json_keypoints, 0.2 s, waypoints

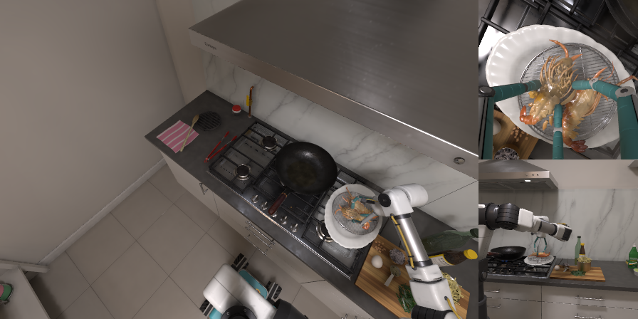R 613 -201 124, 0 14 -99, 100 -2 0, 48, tips 0 -38 199, 29 16 198, -18 10 199. Base. Camera 34 35 1074, 42 34 -84, 63 -78 -1
{"arm": {"points": [612.3, -218.6, 242.7, 578.4, -200.6, 124.0, 646.9, -201.8, 124.0], "thumb": [0.0, -37.7, 198.9], "index": [29.5, 15.8, 198.2], "middle": [-18.1, 10.2, 198.5]}, "base": [0.0, 0.0, 0.000]}

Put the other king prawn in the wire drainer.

{"arm": {"points": [610.2, -223.6, 221.4, 583.7, -206.0, 102.6, 637.4, -207.0, 102.6], "thumb": [0.0, -26.3, 197.3], "index": [28.5, 11.8, 198.2], "middle": [-11.1, 0.2, 195.5]}, "base": [0.0, -0.2, 0.000]}
